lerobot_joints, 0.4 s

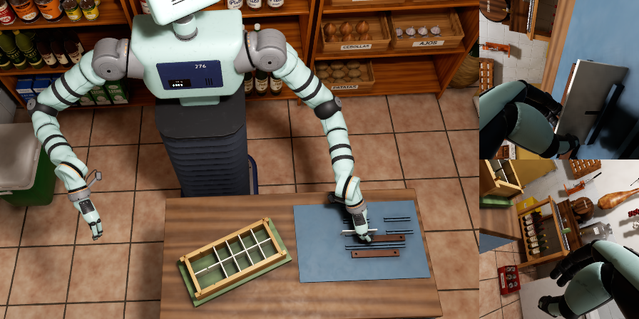R joints 11 62 -15 118 57 -57 17, 475 -320 203, 39 -16 -91, 79 56 24, 24, tips 13 21 105, 18 57 105, 3 57 105. L joints 9 41 -1 81 28 -61 14, 470 544 53, 0 51 -86, -100 0 0, 20, tips 13 -23 105, 18 -56 106, 3 -56 106. Torso joints 399. Base. Camera 910 164 1487, -45 -2 -89, 4 100 -4
{"right_j1.pos": 11.4, "right_j2.pos": 61.6, "right_j3.pos": -15.2, "right_j4.pos": 117.5, "right_j5.pos": 56.9, "right_j6.pos": -56.9, "right_j7.pos": 17.1, "right_grip.pos": 30, "right_thumb_x.pos": 12.5, "right_thumb_y.pos": 20.9, "right_thumb_z.pos": 104.6, "right_index_x.pos": 17.8, "right_index_y.pos": 57.4, "right_index_z.pos": 105.0, "right_middle_x.pos": 3.5, "right_middle_y.pos": 57.3, "right_middle_z.pos": 105.4, "left_j1.pos": 9.2, "left_j2.pos": 41.1, "left_j3.pos": -1.4, "left_j4.pos": 81.1, "left_j5.pos": 28.3, "left_j6.pos": -61.1, "left_j7.pos": 13.6, "left_grip.pos": 25, "left_thumb_x.pos": 12.8, "left_thumb_y.pos": -23.1, "left_thumb_z.pos": 104.9, "left_index_x.pos": 17.9, "left_index_y.pos": -55.8, "left_index_z.pos": 105.6, "left_middle_x.pos": 3.0, "left_middle_y.pos": -56.2, "left_middle_z.pos": 105.6, "t1.pos": 399.3, "forward.pos": 0.0, "left.pos": 0.0, "turn_left.pos": 0.0}

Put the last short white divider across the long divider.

{"right_j1.pos": 11.5, "right_j2.pos": 61.6, "right_j3.pos": -15.2, "right_j4.pos": 117.5, "right_j5.pos": 56.9, "right_j6.pos": -56.9, "right_j7.pos": 17.1, "right_grip.pos": 30, "right_thumb_x.pos": 12.5, "right_thumb_y.pos": 20.4, "right_thumb_z.pos": 104.5, "right_index_x.pos": 17.8, "right_index_y.pos": 57.3, "right_index_z.pos": 105.0, "right_middle_x.pos": 3.5, "right_middle_y.pos": 57.4, "right_middle_z.pos": 105.4, "left_j1.pos": 9.2, "left_j2.pos": 41.1, "left_j3.pos": -1.4, "left_j4.pos": 81.2, "left_j5.pos": 28.3, "left_j6.pos": -61.1, "left_j7.pos": 13.6, "left_grip.pos": 8, "left_thumb_x.pos": 12.8, "left_thumb_y.pos": -30.1, "left_thumb_z.pos": 104.9, "left_index_x.pos": 17.9, "left_index_y.pos": -48.0, "left_index_z.pos": 105.7, "left_middle_x.pos": 3.0, "left_middle_y.pos": -50.2, "left_middle_z.pos": 105.6, "t1.pos": 399.4, "forward.pos": 0.0, "left.pos": 0.1, "turn_left.pos": 0.0}
